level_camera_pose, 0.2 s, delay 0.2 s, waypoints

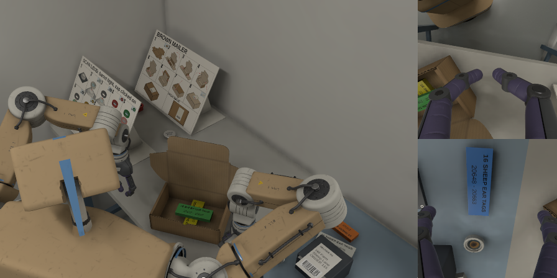R 93 1102 769, 1 100 0, -63 1 78, 126, tips 0 -77 145, 0 76 146. L -270 1052 987, 0 100 0, -79 0 61, 12, tips 0 15 146, 0 -14 147. Base. Camera 1983, 0 65 76, 100 0 0
R523776442501600500437501578126t500500500i500500500 L432763497500600500421500561012t500500500i500500500 B500500500

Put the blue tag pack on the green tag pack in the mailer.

R523777441501600500437500578119t500511501i500489501 L432763497500600500421500561013t500501500
